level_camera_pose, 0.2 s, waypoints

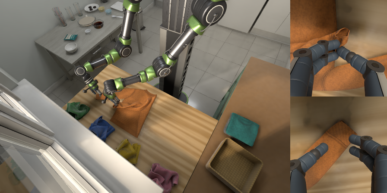R -445 981 653, 0 100 0, -79 0 61, 36, tips 0 -27 145, 12 26 147, -12 26 147. L -293 983 563, 16 98 -10, -84 18 51, 0, tips 0 5 142, 12 -6 144, -12 -6 144. Base. Camera 1833, -6 85 53, 100 7 0
R389745413500600500421500561036t500500500i500500500m500500500 L427746391516598490416518551000t500500500i500500500m500500500 B500500500

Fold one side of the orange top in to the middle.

L427745390514599491416517551000t500487493i500511495m500511495
